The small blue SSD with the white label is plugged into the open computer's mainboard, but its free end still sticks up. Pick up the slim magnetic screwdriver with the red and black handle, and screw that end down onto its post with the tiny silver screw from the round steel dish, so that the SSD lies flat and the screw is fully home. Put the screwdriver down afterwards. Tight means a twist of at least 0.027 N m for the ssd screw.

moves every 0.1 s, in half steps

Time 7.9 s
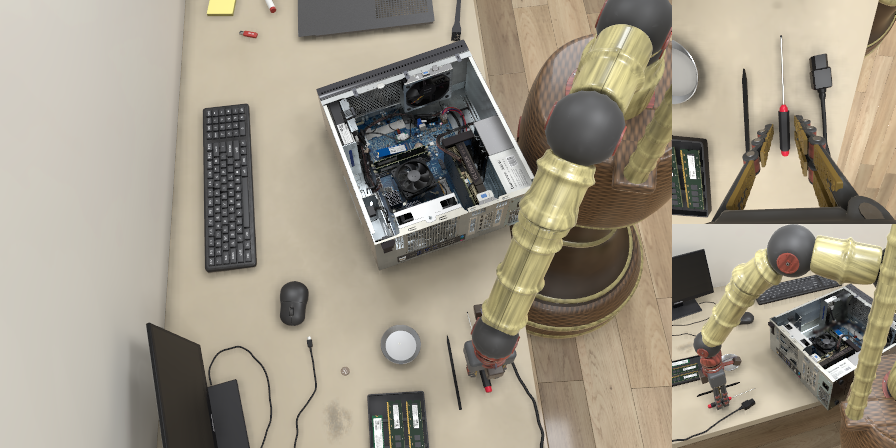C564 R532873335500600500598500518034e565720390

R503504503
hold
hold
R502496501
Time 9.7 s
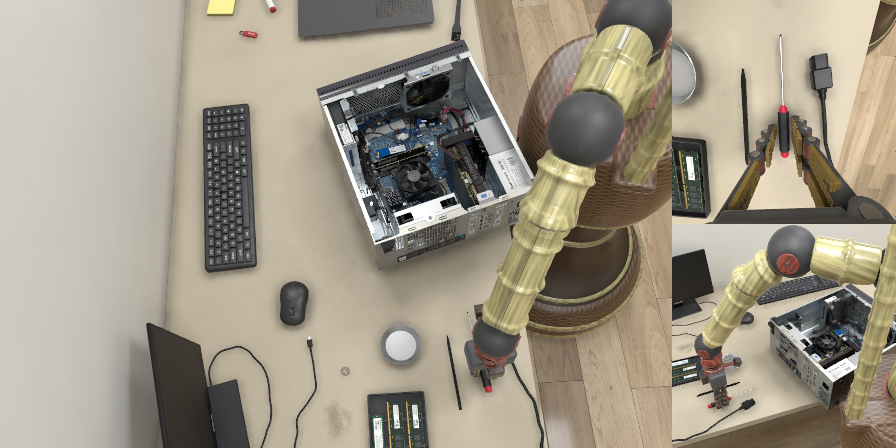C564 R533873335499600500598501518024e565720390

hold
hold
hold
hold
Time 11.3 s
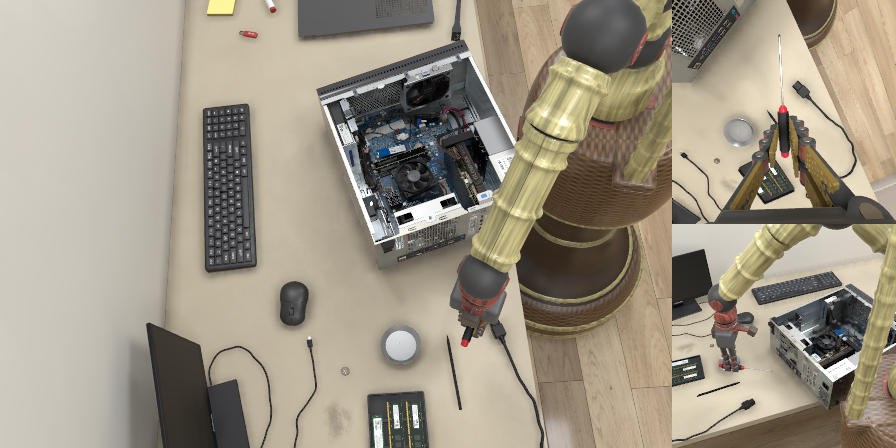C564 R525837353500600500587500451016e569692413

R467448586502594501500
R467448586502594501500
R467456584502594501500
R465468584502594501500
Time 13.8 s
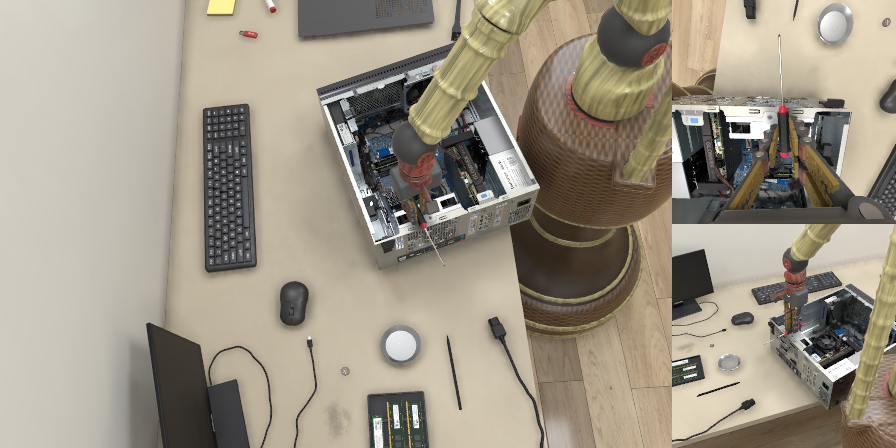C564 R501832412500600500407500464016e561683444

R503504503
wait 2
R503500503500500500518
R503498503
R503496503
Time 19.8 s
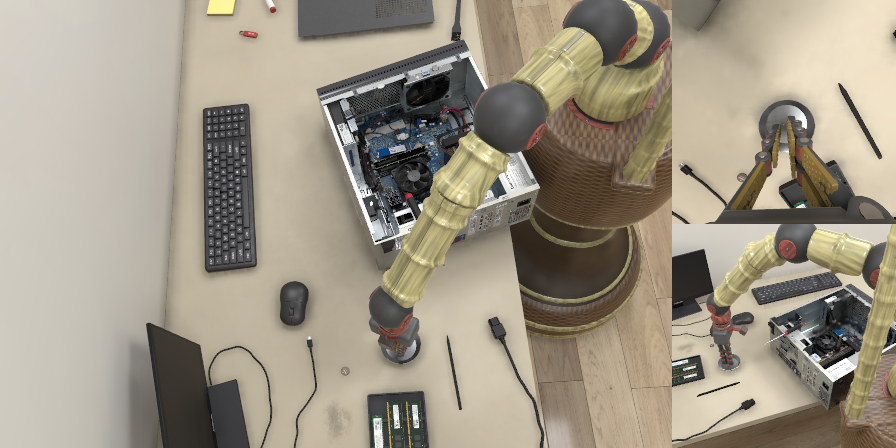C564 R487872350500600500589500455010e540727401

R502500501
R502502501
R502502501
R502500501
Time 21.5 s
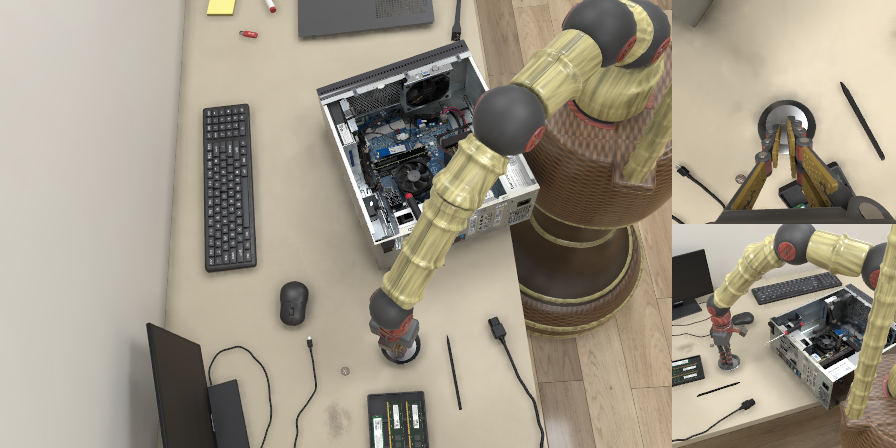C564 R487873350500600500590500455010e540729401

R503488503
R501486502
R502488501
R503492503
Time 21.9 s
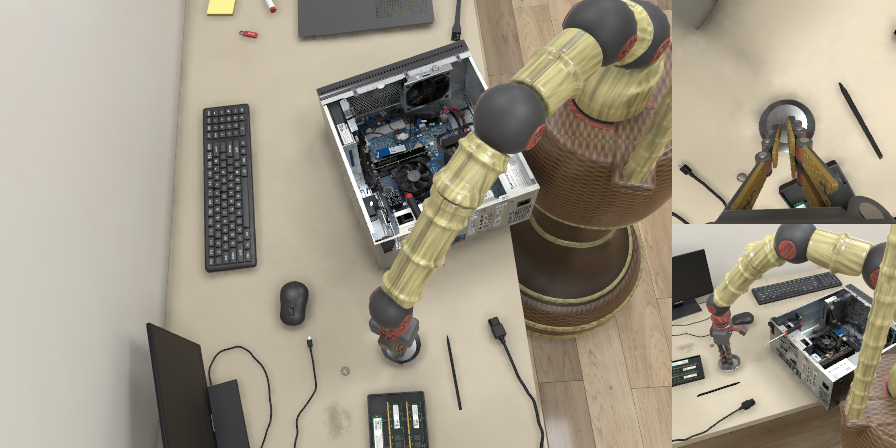C564 R487872350500600500589500455010e540728401

hold
R503498503
R501502502
R501506502
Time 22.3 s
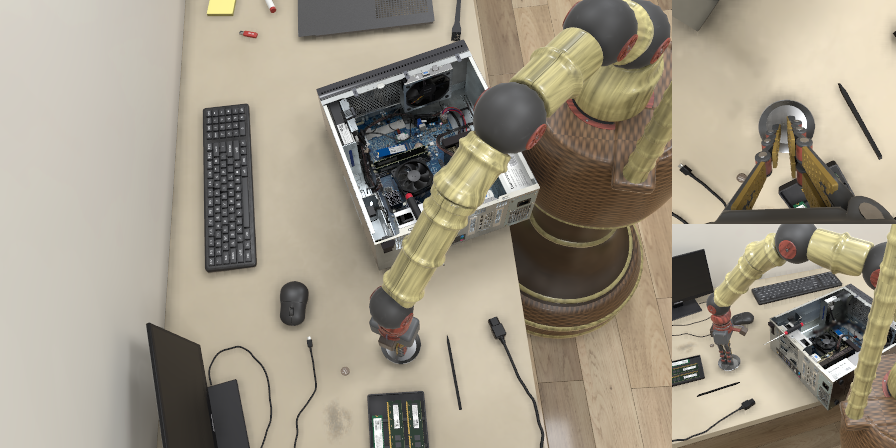C564 R487872350500600500589500455010e540728401

R502506501
R502504501
hold
R503500503
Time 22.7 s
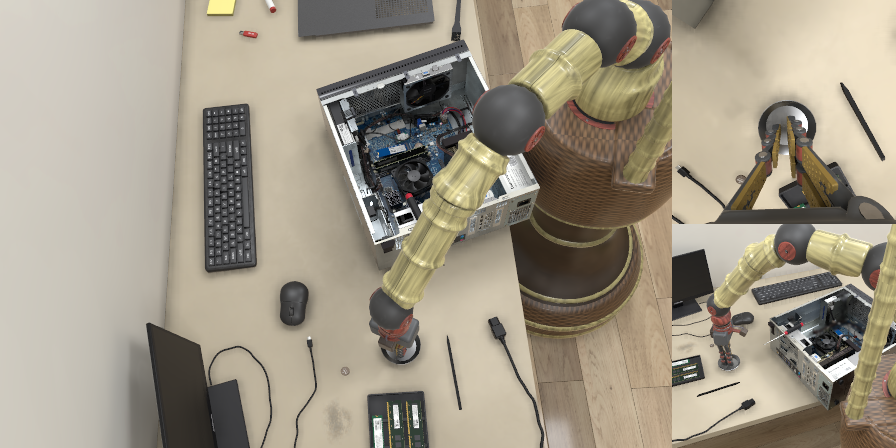C564 R487873350500600500590500455010e540729401

hold
hold
R503500503500500500495
R503500503500500500495
R503500503500500500495
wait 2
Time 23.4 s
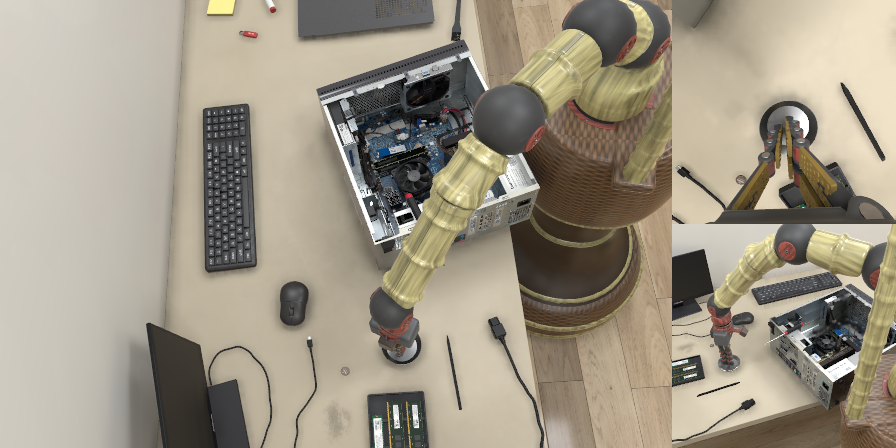C564 R487874350500600500589500455001e540729401

R503498503500500500494
hold
hold
hold
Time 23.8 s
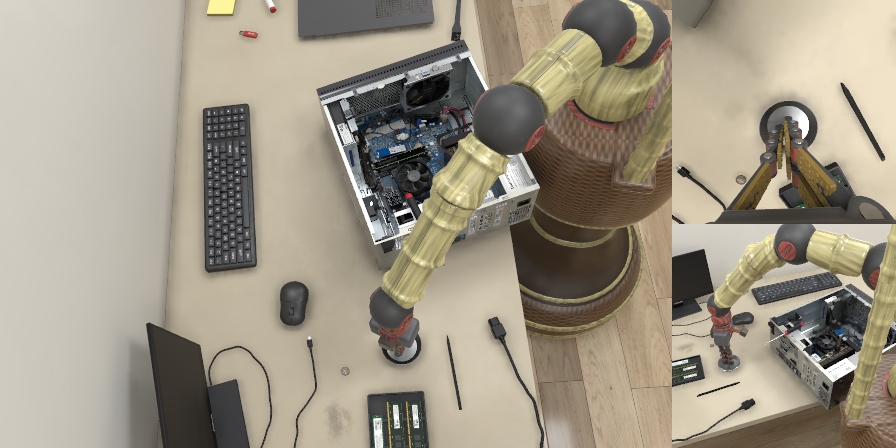C564 R487874350500600500589500455000e540728401

hold
hold
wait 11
R504496501
R504490501
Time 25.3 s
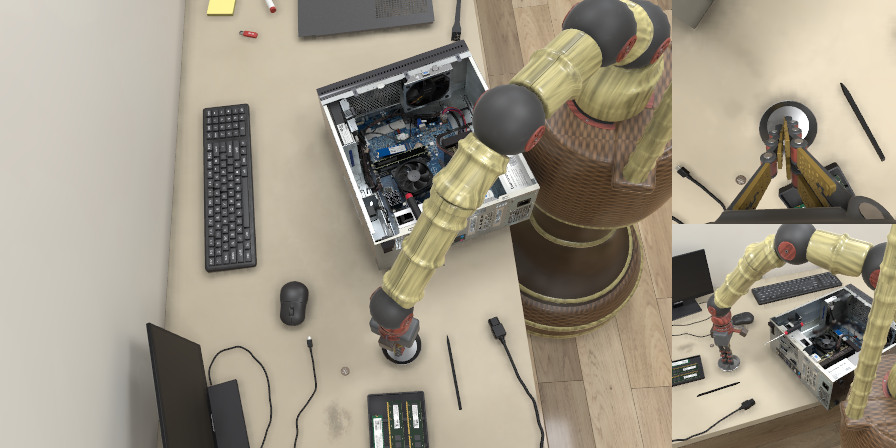C564 R487873350500600500589500455000e540728401

R503482503
R501472502
R501464502
R502462501
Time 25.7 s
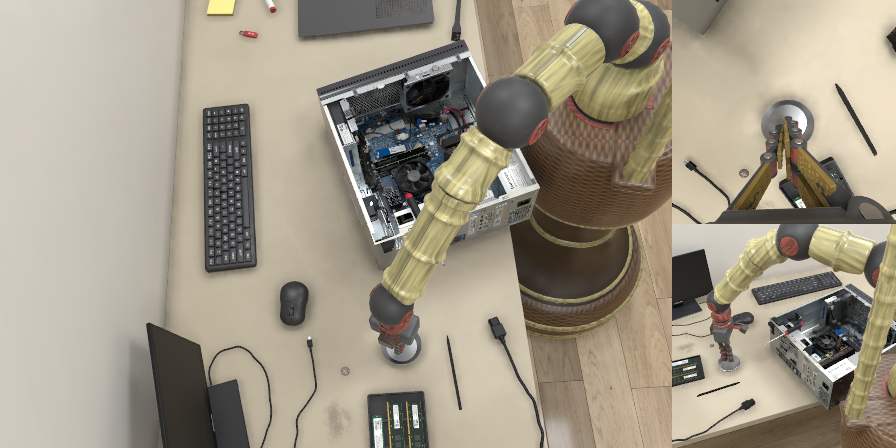C564 R487868350500600500589500455000e541725402

R502472501
R502484501
hold
hold
hold
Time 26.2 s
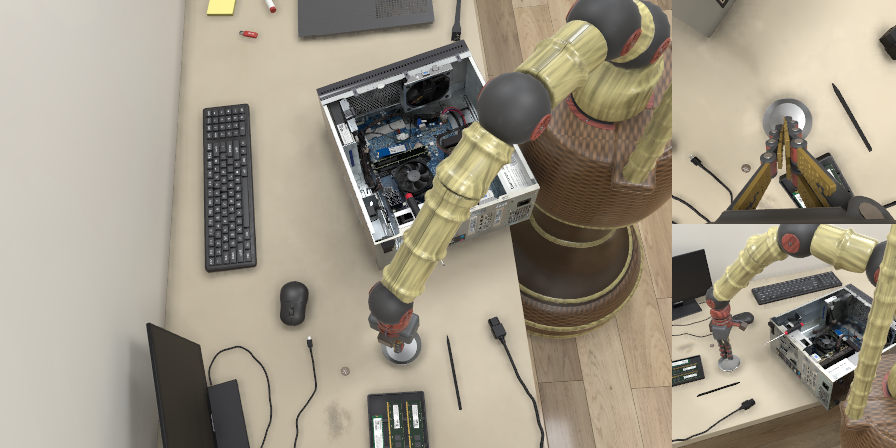C564 R487866350500600500589500455000e541723403

R503492503502500501500
R505490504503504503500
R509484505509508505500
R512480508513510506500
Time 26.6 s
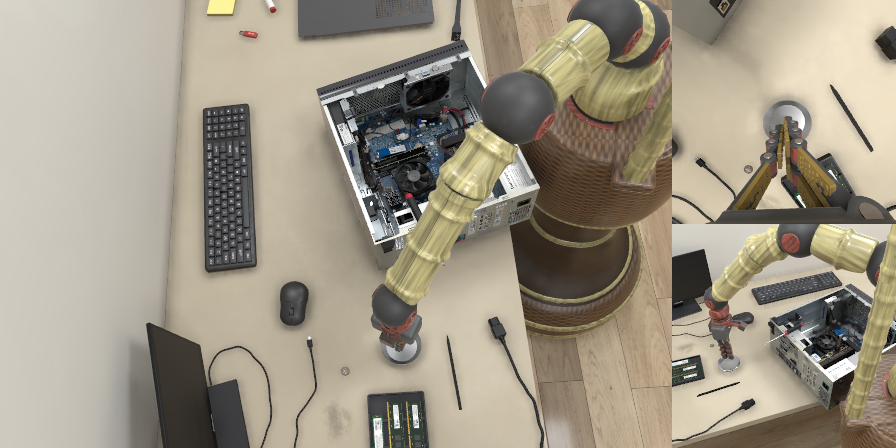C564 R488864351498600504588503452000e543722402

R514474508518514509500
R517470513521518512500
R519466514523520515500
R521464514525522515500
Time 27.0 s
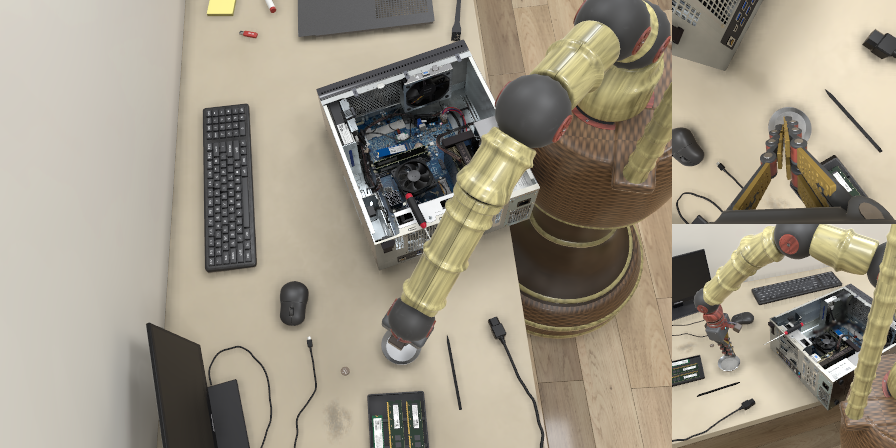C564 R491858353491598519580518443000e548720399

R521466514527522516500
R520468516528522518500
R520472516525522520500
R521472514525520520500
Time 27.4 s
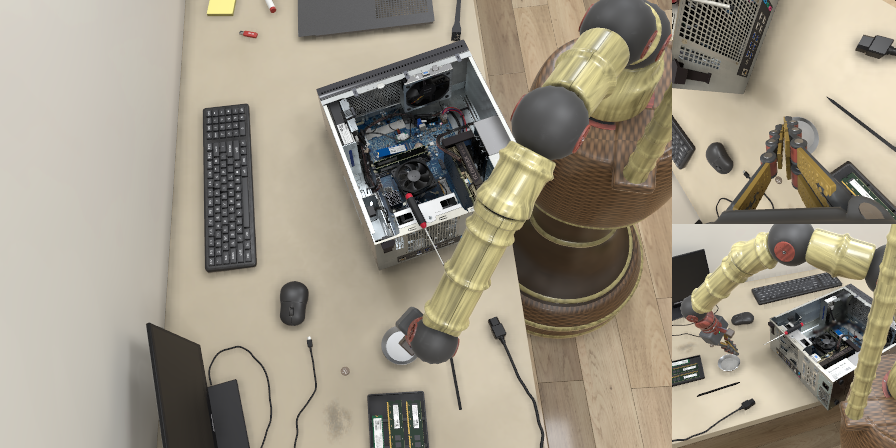C564 R495853356484591539567539436000e553720394

R520472516525520522500
R520474516524520524500
R522476517522520523500
R523476515522518523500
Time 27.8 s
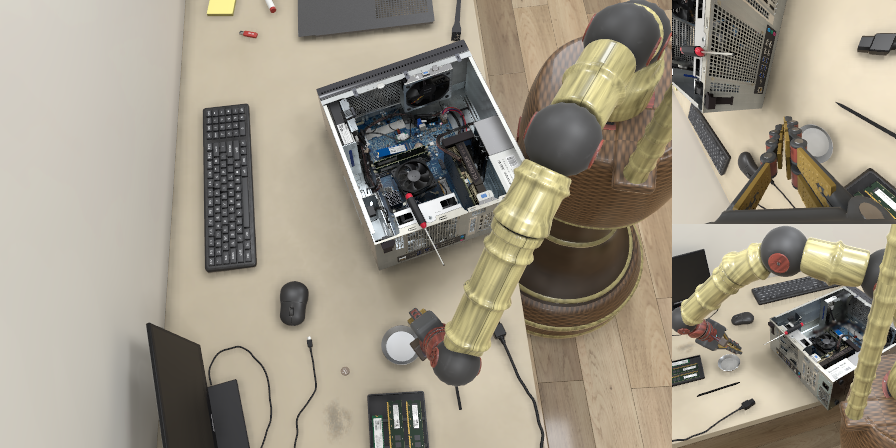C564 R499848359478580556550559436000e558724388

R522480517524518526500
R520482516523516528500
R520482516521516527500
R520482518521516527500
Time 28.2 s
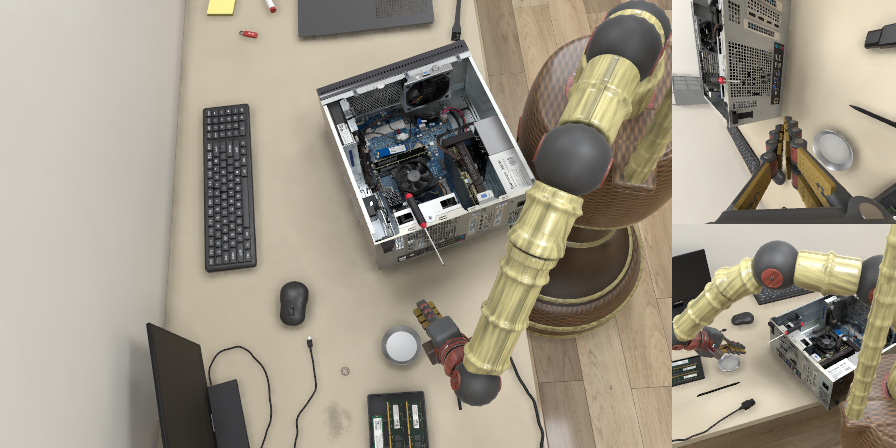C564 R503845362472565571529576442000e561729383

R522482519521514527500
R522482519523512529500
R522482517520512531500
R520482516520512531500
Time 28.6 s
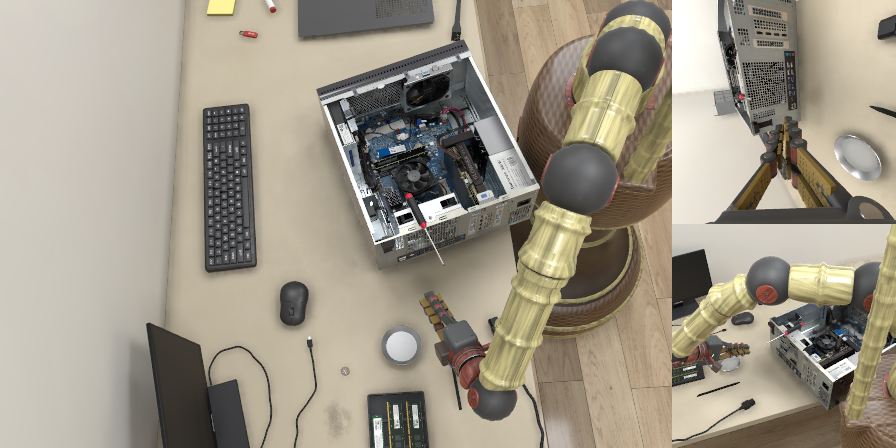C564 R507842365467547582507588453000e564737378

R520482518520510531500
R522484519520508531500
R522482517520506531500
R522482519520506531500
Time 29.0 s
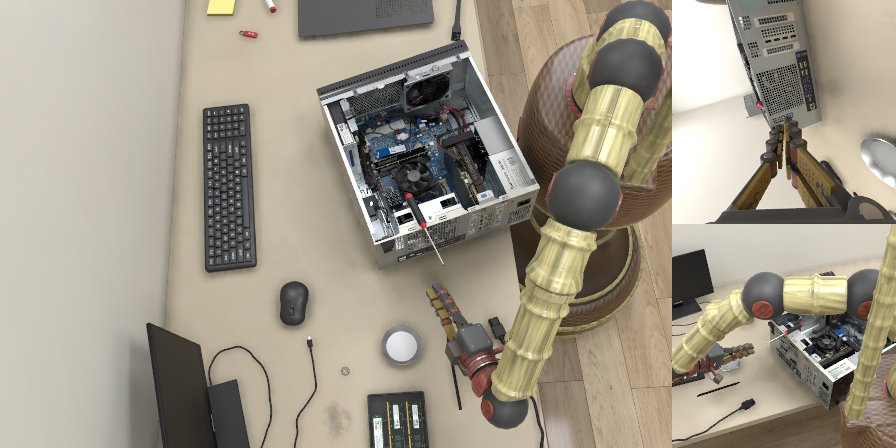C564 R511839368464527589485593466000e567744374

R520482518518506530500
R518484516517506528500
R515484513514504523500
R511486512511502518500
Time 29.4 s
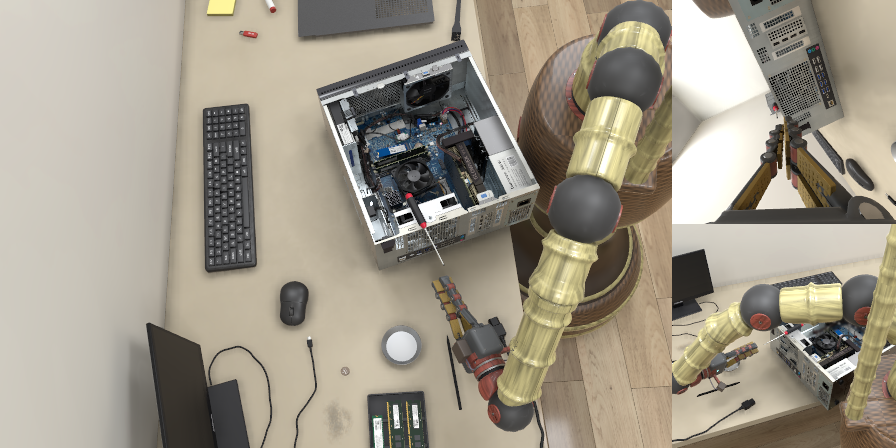C564 R514836371464510593467592478000e568751372

R508490509507500512500
R506494508504500507500
R505494506503502505500
R503496503
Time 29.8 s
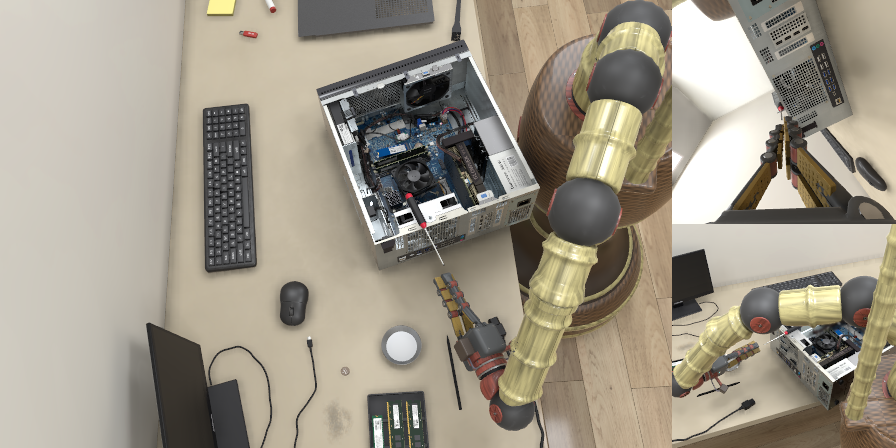C564 R515835372464505593462591481000e568753372

R502498501500500500500
hold
hold
hold
R501496502497500503500
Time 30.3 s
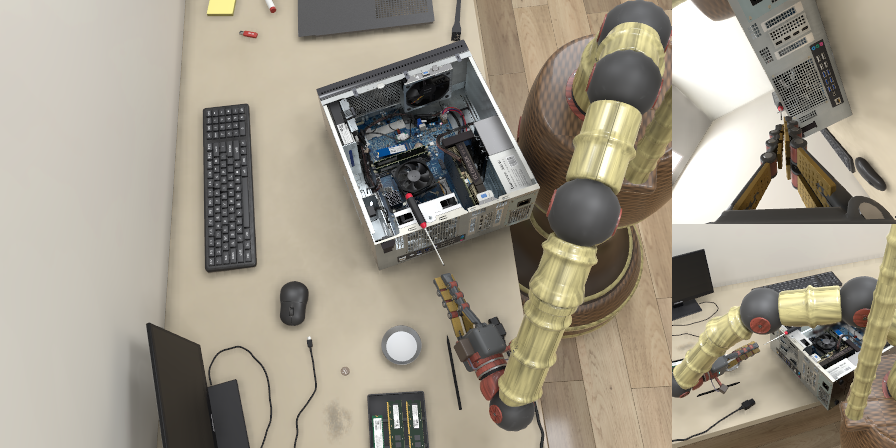C564 R515835371464505593463591481000e568754372

R501494502495500509500
R503494503493502517500
R503494503491502524500
R503496505487502532500
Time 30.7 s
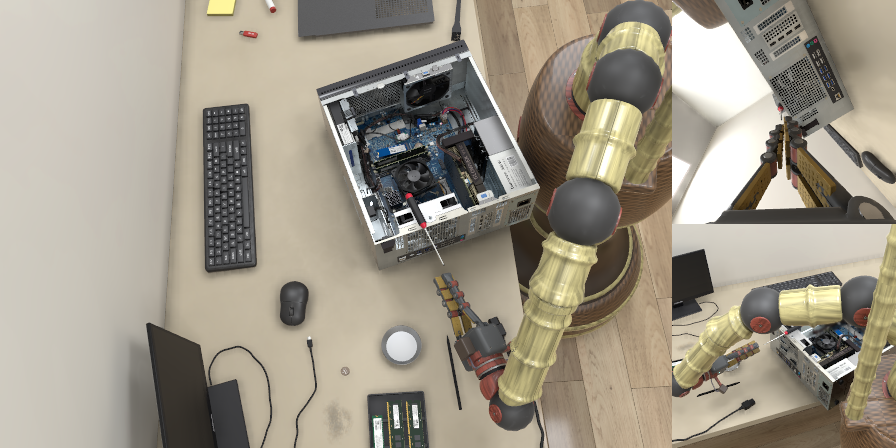C564 R515835372464505593453585477000e568753372

R503494505486502535500
R503494503486502535500
R503494503486502535500
R503494503486502535500
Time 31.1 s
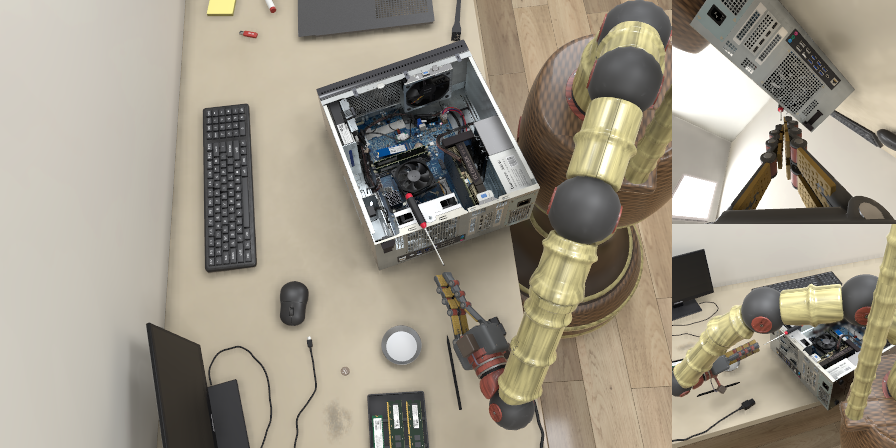C564 R515835372464505593433568470000e569753373

R503494505486502535500
R503494505485502537500
R503496505485502537500
R503496503486502535500
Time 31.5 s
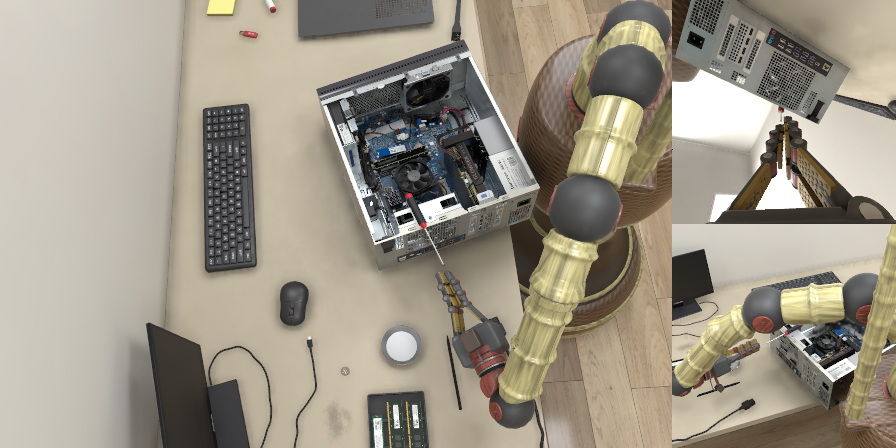C564 R515834372464505593417544466000e569753374

R505496504486502535500
R505494504486502535500
R503494503486502535500
R503496503486502533500
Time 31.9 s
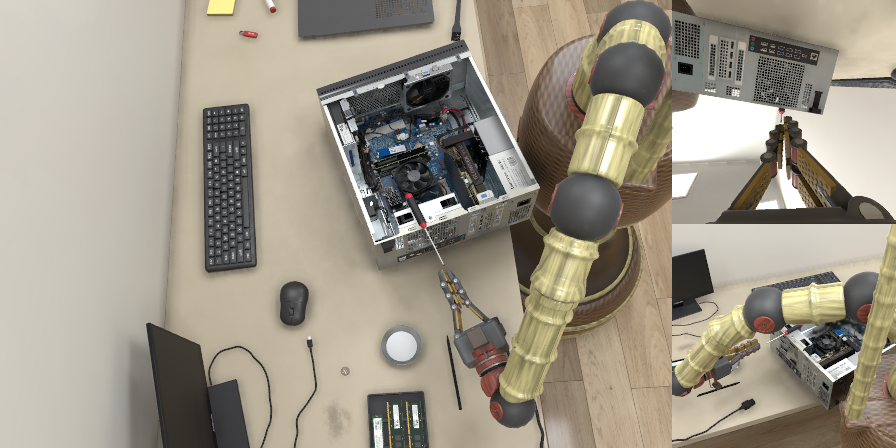C564 R515834373464505593409518464000e569753374

R503496505490500528500
R503496503492500521500
R503496503494500513500
hold
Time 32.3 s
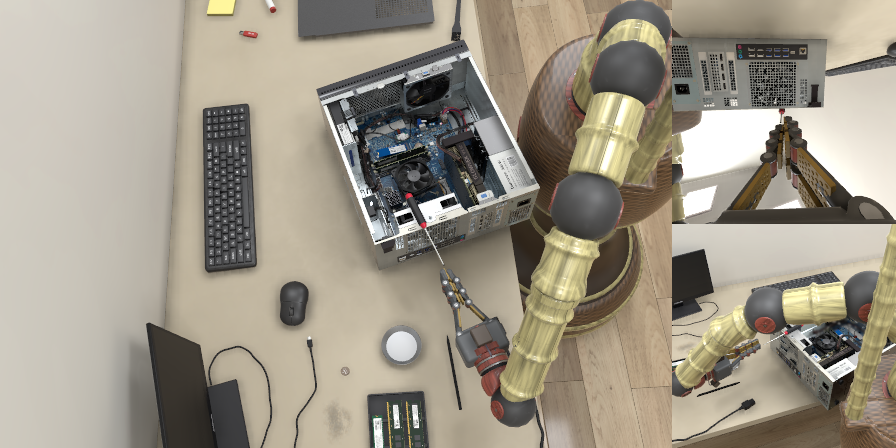C564 R516834373464505593407501464000e569753375

R501496502499500502500
hold
hold
hold
R505496506
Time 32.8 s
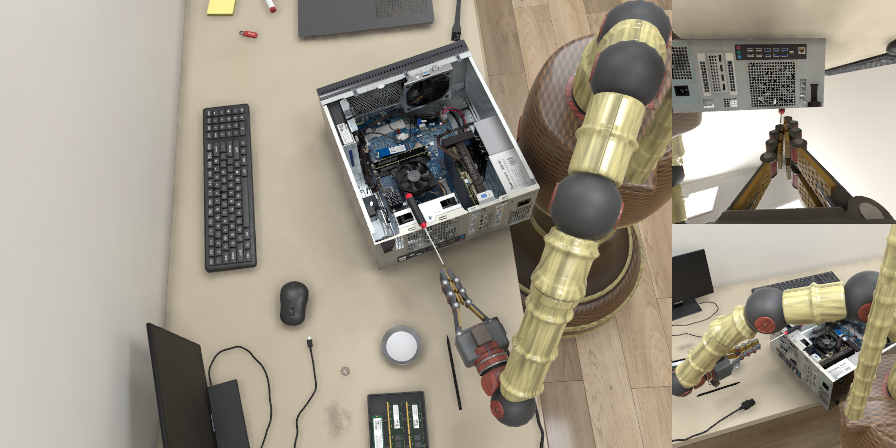C564 R515834373464505593407501464000e569753375

R506496508
R507496510
R505498510
R504498507
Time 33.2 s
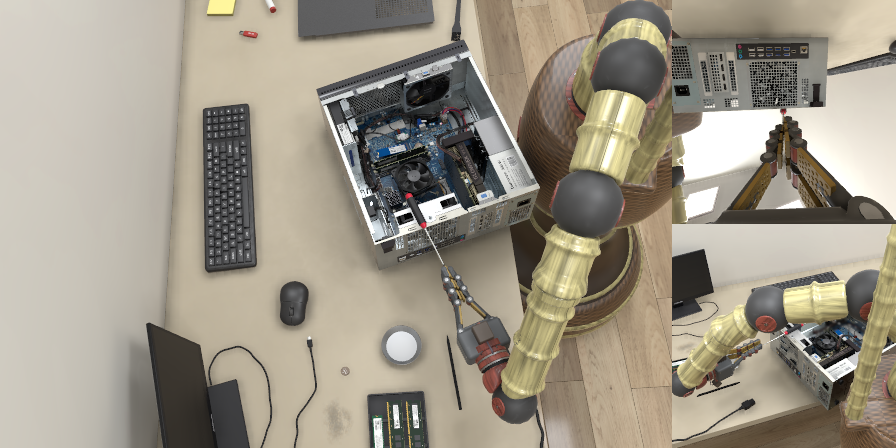C564 R516834375464505593407501464000e570752375

R503496505
hold
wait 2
R501496502
R500496506
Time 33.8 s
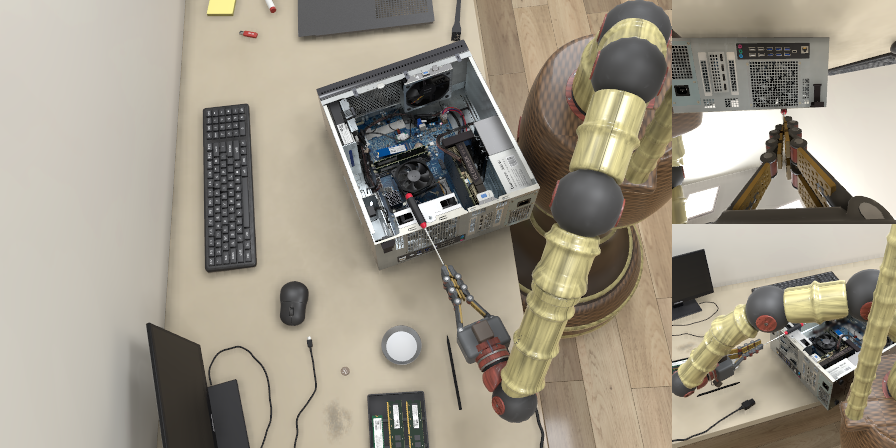C564 R516834375464505593407501464000e570752375

hold
R501496504
hold
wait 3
R503496505
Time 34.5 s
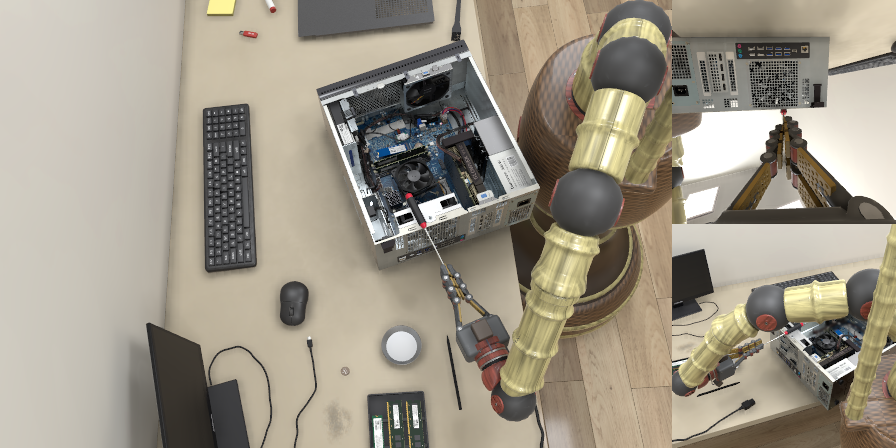C564 R516834376464505593407501464000e569752375

R500496506
hold
hold
R503498503
